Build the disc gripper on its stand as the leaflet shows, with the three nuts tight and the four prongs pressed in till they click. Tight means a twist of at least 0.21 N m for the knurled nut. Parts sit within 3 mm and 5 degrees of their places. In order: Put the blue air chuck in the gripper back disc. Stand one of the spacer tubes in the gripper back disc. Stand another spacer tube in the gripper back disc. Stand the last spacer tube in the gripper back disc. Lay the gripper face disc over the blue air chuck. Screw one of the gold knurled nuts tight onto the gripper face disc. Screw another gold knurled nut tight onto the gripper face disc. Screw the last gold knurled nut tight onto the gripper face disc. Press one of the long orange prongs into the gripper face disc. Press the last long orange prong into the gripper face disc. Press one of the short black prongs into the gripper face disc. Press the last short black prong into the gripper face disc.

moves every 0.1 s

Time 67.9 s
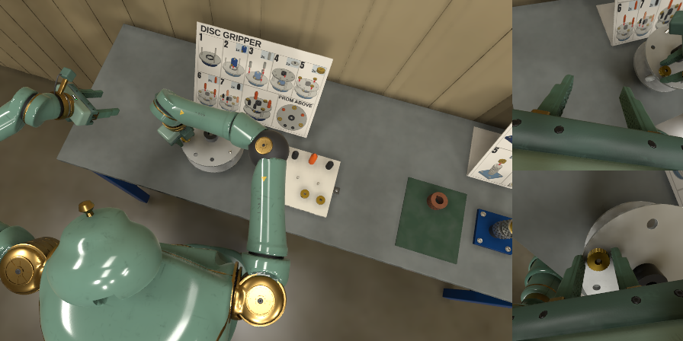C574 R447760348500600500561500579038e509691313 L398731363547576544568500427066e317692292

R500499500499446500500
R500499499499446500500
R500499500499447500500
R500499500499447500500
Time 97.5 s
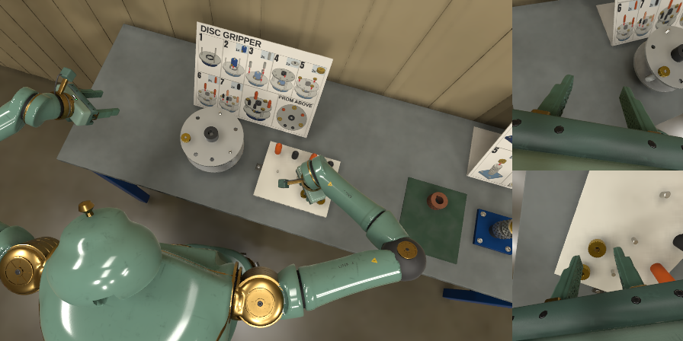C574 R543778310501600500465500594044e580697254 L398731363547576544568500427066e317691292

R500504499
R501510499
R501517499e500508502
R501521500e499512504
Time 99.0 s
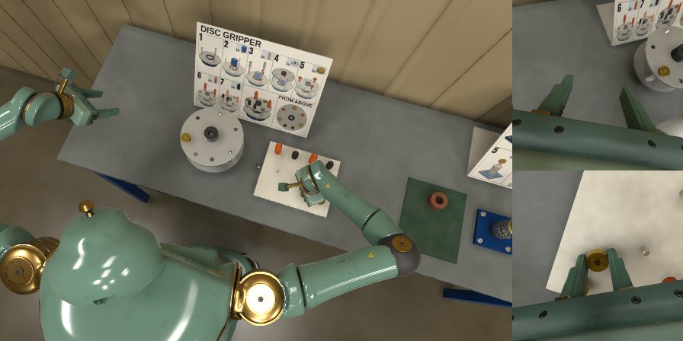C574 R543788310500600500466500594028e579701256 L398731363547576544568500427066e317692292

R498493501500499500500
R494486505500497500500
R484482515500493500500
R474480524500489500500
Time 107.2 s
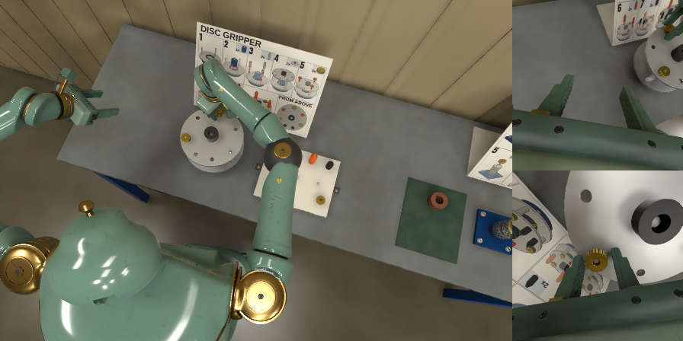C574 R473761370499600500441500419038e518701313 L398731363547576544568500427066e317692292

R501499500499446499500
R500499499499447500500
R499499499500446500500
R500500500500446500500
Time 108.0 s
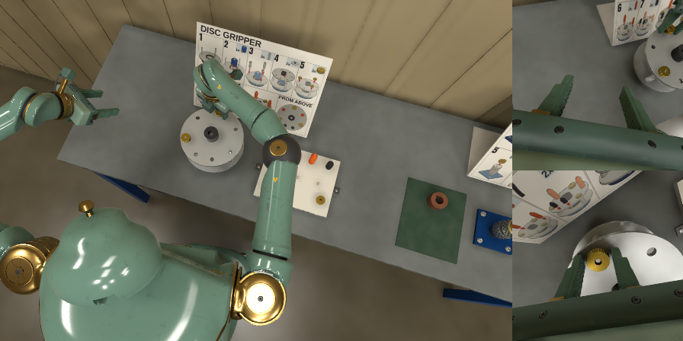C574 R473761370500600500585500447038e516696313 L398731363547576544568500427066e317692292

R501499500499447501500
R500500500499446500500
R500500499500446500500
R500499499500447500500
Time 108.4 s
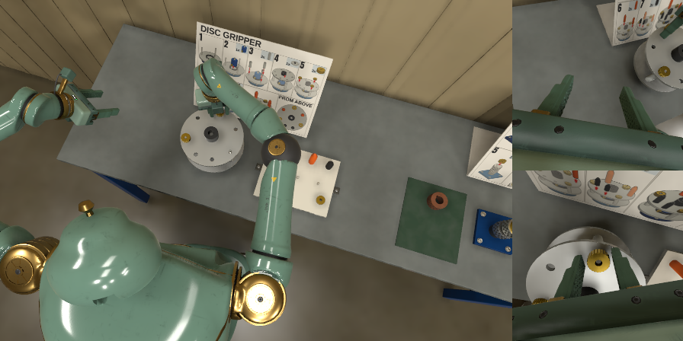C574 R473761370500600500596500527038e516695313 L398731363547576544568500427066e317692292

R501499500500447500500
R500499499499447500500
R500499499499446501500
R500499500499446501500
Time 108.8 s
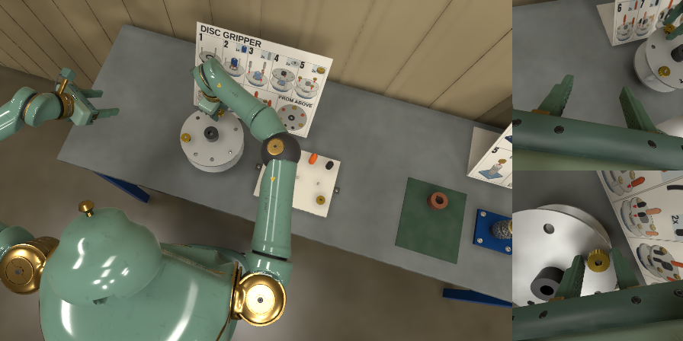C574 R473760370500600500546500589038e516693313 L398731363547576544568500427066e317692292

R501500500500447500500
R500500499500447500500
R500499499499447500500
R500499500499447500500
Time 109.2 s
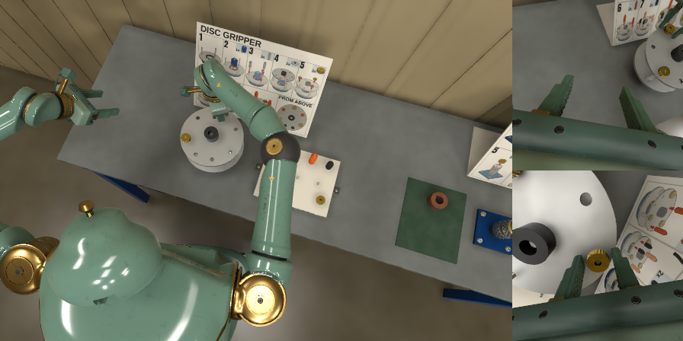C574 R473760370500600500467500594038e515692313 L398731363547576544568500427066e317692292

R500499500499447500500
R500499499499446500500
R500499499499446501500
R500500499499447501500
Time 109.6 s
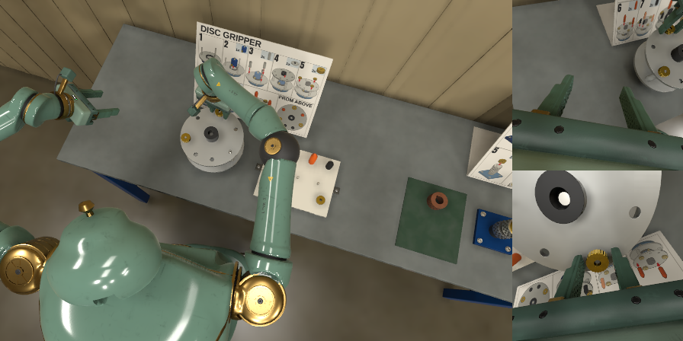C574 R473760370499600500408500540038e515691313 L398731363547576544568500427066e317692292

R500500500500459500500
R500499500500480500500
hold
hold
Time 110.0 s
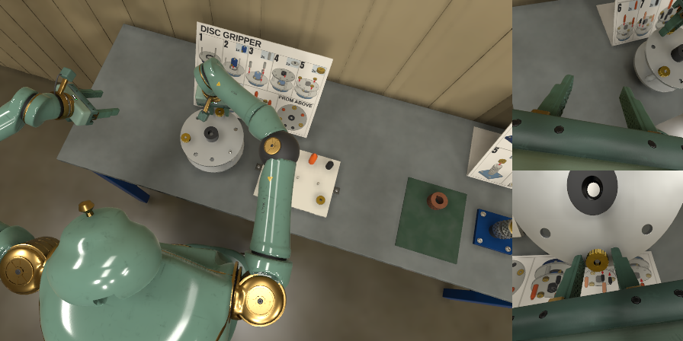C574 R473760370500600500401500513038e515691313 L398731363547576544568500427066e317692292

R500500499500501500481
hold
R500500499500500500500
hold
R500500499500512500500
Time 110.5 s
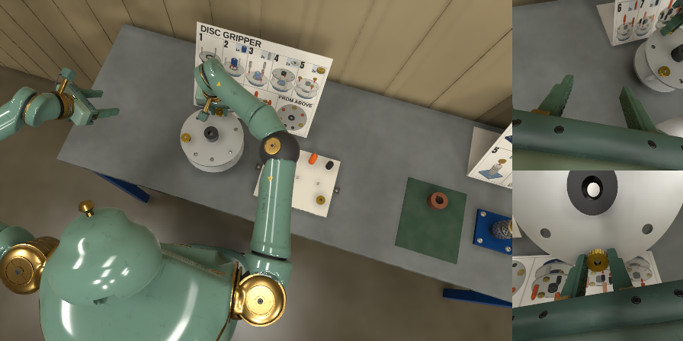C574 R473760370500600500401500513028e515691313 L398731363547576544568500427066e317692292

R500500499500534500500e502505500
R500500499501549500500
R500500499501553499500
R500500499501553499500
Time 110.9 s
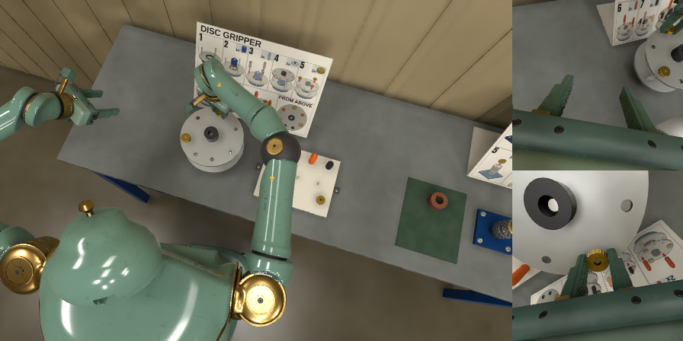C574 R473760370500600500429500570028e515692313 L398731363547576544568500427066e317691292

R500500499501553500500
R500500499500553500500
R500500499500554500500
R500500499501554500500
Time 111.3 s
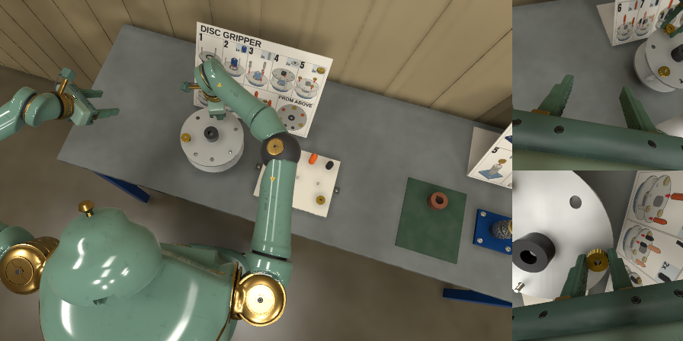C574 R473760370499600500503500600028e516693313 L398731363547576544568500427066e317691292

R500500499501553499500
R500500499501553499500
R500500499501554500500
R500500499501554500500
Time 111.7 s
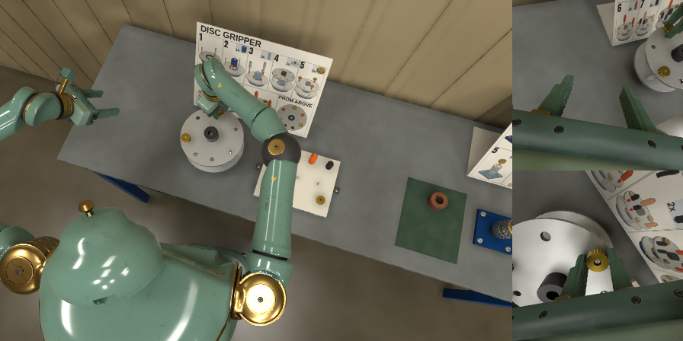C574 R473760370499600500575501566028e516694313 L398731364547576544568500427066e317691292

R500500499501553499500
R500500499501553499500
R499500499501553499500
R499500499501554499500
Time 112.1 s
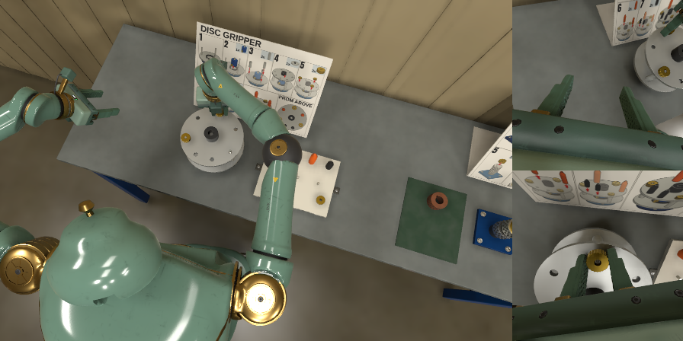C574 R473761370499600500600501491028e517696313 L398731363547576544568500427066e317691292

R499500499500554499500
R499500499500553499500
R499500499500553499500
R499500499500553499500
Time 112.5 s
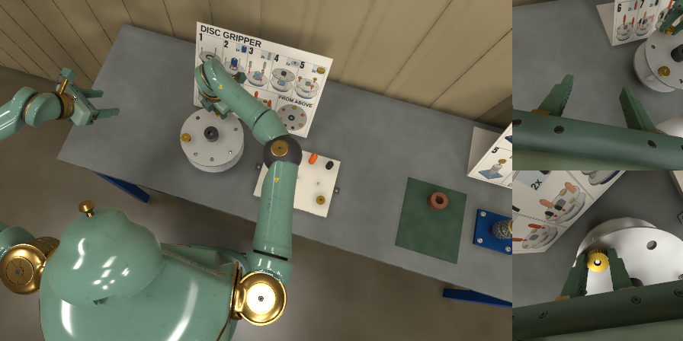C574 R473761370499600500561500421028e517697313 L399731363547576544568500427066e317691292

R499500499500553499500
R499500499501554500500e501508501
R499500499501553500500
R499500499501553500500
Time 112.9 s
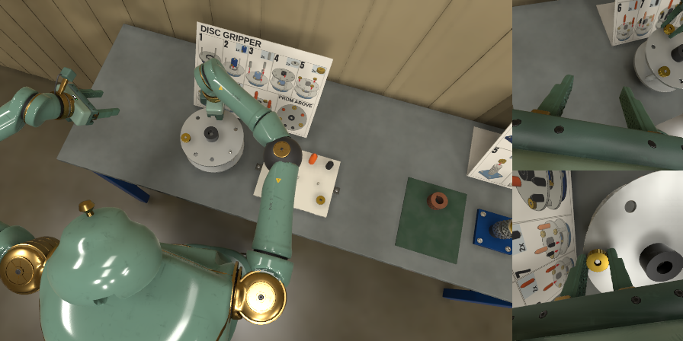C574 R474761370500600500484500401028e517700313 L399731364547576544568500427066e317691292

R499500500501554500500
R499500500501554500500
R499500500501553500500
R499500500501541500500
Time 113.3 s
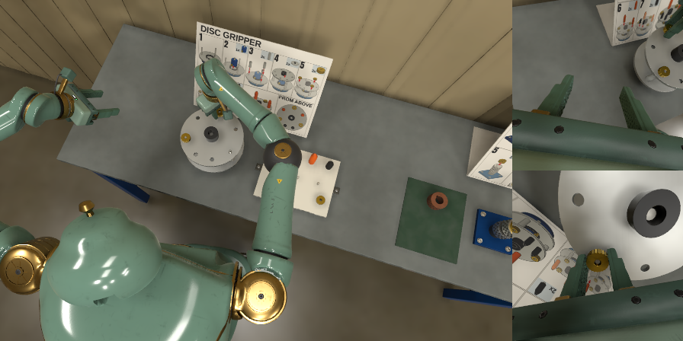C574 R474761370499600499417499444028e517702313 L399731363547576544568500427066e317691292

R499499500501519500500
hold
hold
R499499500501500500510
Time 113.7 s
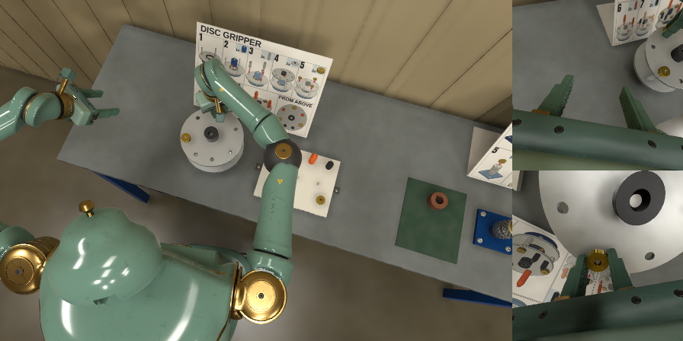C574 R474761370499600499409499459028e517703313 L399731363547576544568500427066e317691292

hold
R500500500500496499500
R500500499500477500500
R500499499500456500500
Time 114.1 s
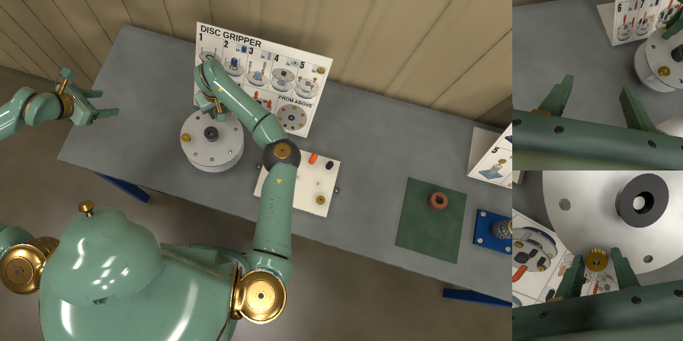C574 R473761370499600500416499446038e517702313 L398731363547576544568500427066e317691292

R501499500500448500500
R500499500499446500500
R500500499499446500500
R500500500500447500500
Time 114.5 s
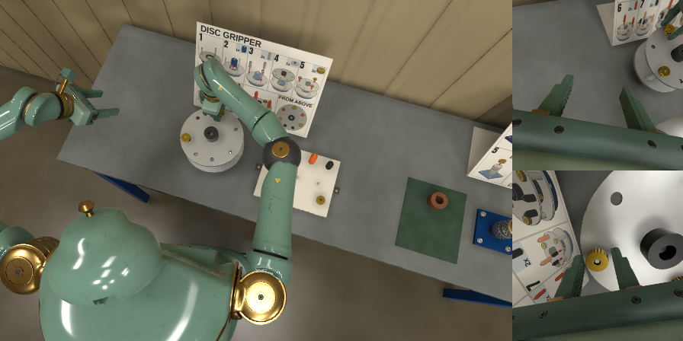C574 R473761370500600500481500402038e517700313 L398731363547576544568500427066e317691292

R500499500500446500500
R500499499499446500500
R500499499499447500500
R500499500500447501500
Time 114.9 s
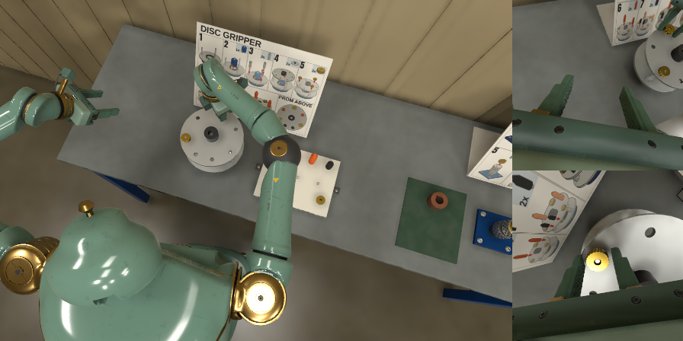C574 R473761370500600500559500419038e516697313 L398731363547576544568500427066e317691292

R501500500500446501500
R501500499499447500500
R500499499500447500500
R499499500500446500500
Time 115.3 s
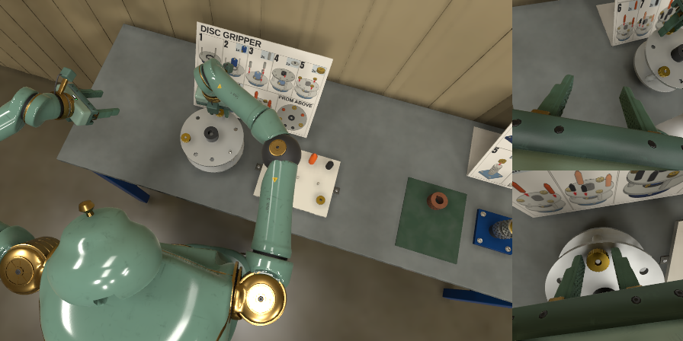C574 R473761370500600500599500488038e516695313 L398731363547576544568500427066e317691292

R501499500499446500500
R500499499499447500500
R500500499500447501500
R500500500500447501500
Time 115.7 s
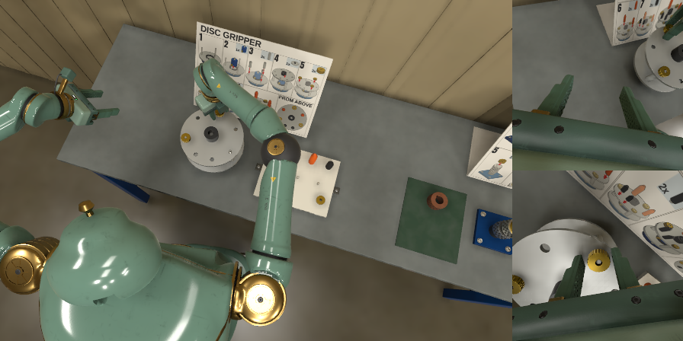C574 R473761370500600500576500565038e516694313 L398731363547576544568500427066e317691292

R501499500499446500500
R500499499499446500500
R500499500500446500500
R500500499499447500500
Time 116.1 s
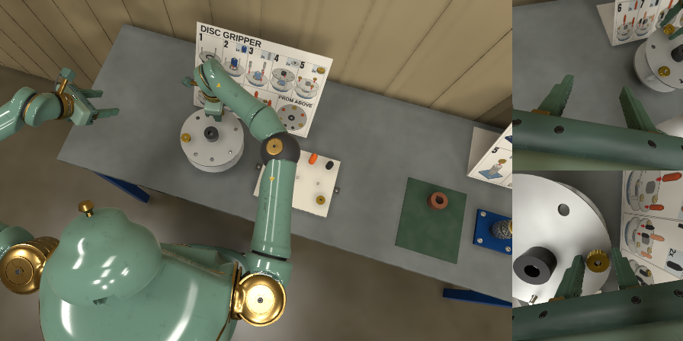C574 R473761370500600500504500600038e515692313 L398731363547576544568500427066e317691292

R501500499499447500500
R500499500499447501500
R500499500499447501500
R500499500500446500500
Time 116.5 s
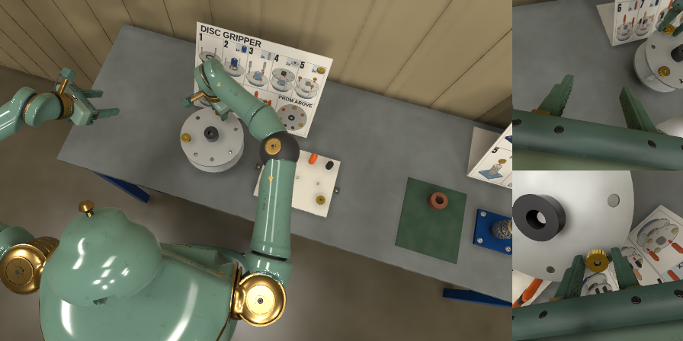C574 R473761370499600500430500572038e515692313 L398731363547576544568500427066e317691292

R500500499500446500500
R500500499499450500500
R500499499499469500500
R500499500500490500500
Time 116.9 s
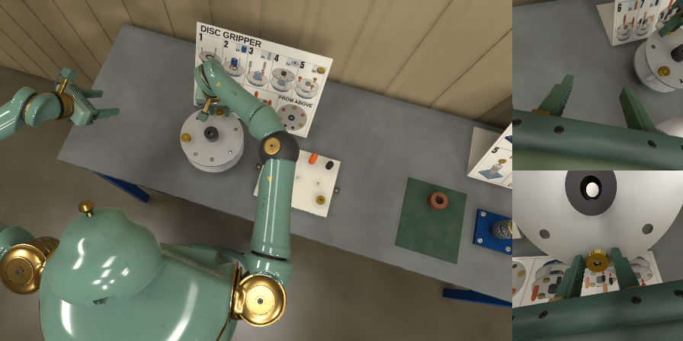C574 R473761370500600500401500512038e515691313 L398731363547576544568500427066e317691292

hold
R500500499500500500482
hold
hold
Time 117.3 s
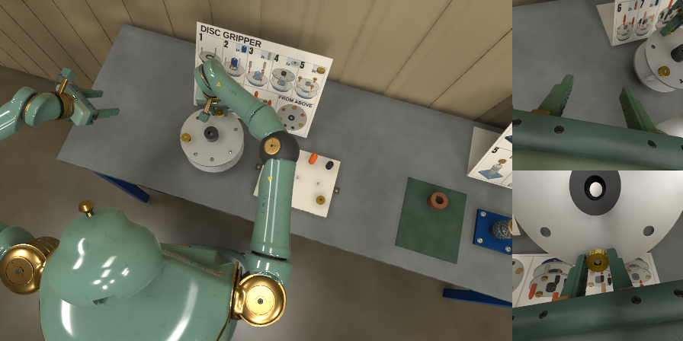C574 R473761370500600500401500510028e515691313 L398731363547576544568500427066e317691292

hold
R500500499500504500500
R500500499500523500500
R500500499501543500500
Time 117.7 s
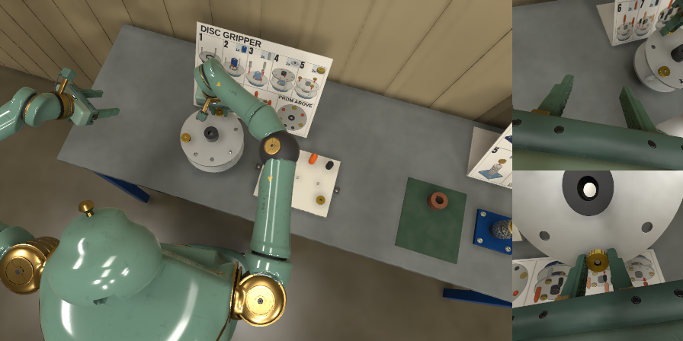C574 R473761370500600500403500525028e515691313 L398731363547576544568500427066e317691292

R500500499501552500500
R500500499501553500500e502505501
R500500499501553500500
R500500499501553500500
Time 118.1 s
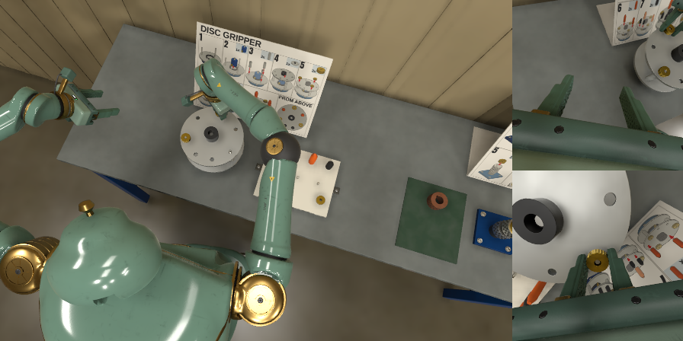C574 R473761370500600500451500587028e516692313 L398731364547576544568500427066e317692292

R500500499501554500500
R500500499501554500500
R500500499501554500500
R500500499501554500500
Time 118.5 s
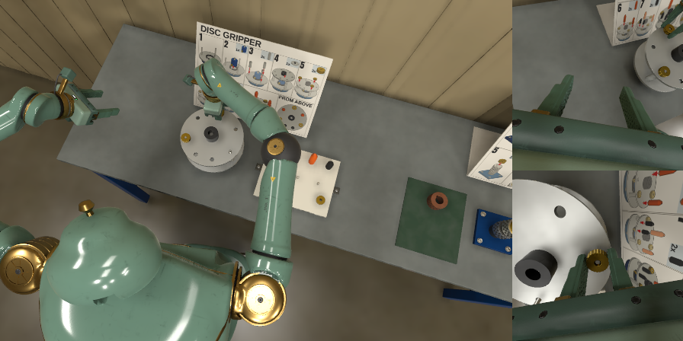C574 R473761370499600500531500595028e516693313 L398731364547576544568500427066e317691292

R500500499501554499500
R500500499501554499500
R500500499501553499500
R500500499501553499500
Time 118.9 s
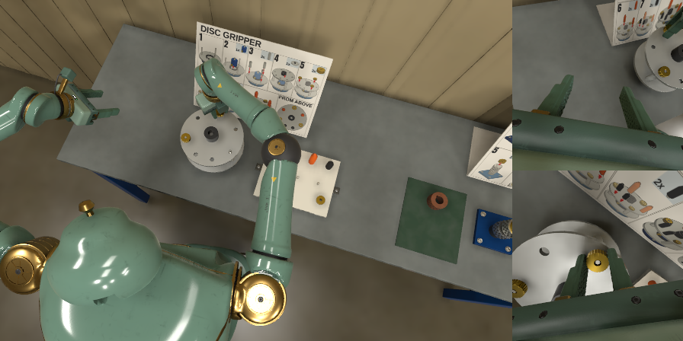C574 R473761370499600500591501542028e516695313 L398731364547576544568500427066e317691292

R500500499501553499500
R500500499501554499500
R499500499501554499500
R499500499501554499500
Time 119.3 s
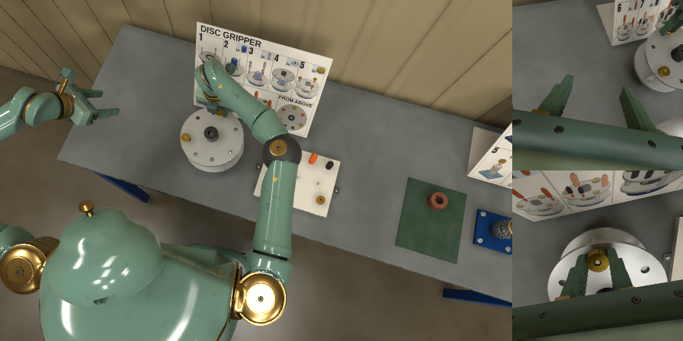C574 R473761370499600500593501462028e517696313 L399731363547576544568500427066e317691292

R499500499501553499500
R499499499500553500500e501508500
R499499499500554500500
R499499499501554500500
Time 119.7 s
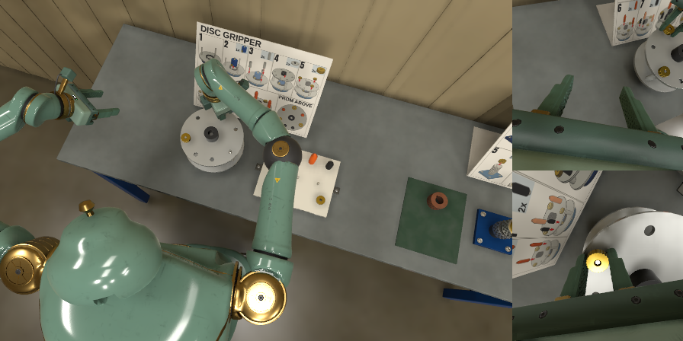C574 R474761370500600500535500406028e517699313 L399731364547576544568500427066e317691292

R499499499501553500500
R499499499501554500500
R499499500501554500500
R499499500501554500500
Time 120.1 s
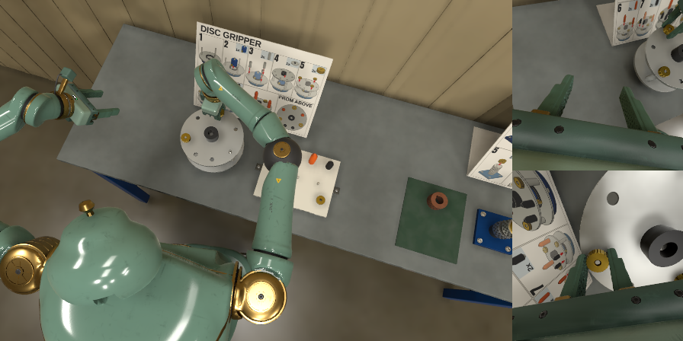C574 R474761370500600499455499411028e517701313 L399731364547576544568500427066e317691292

R499499500501553500500
R499499500501550500500
R499499500501530500500
R499499500501510500500
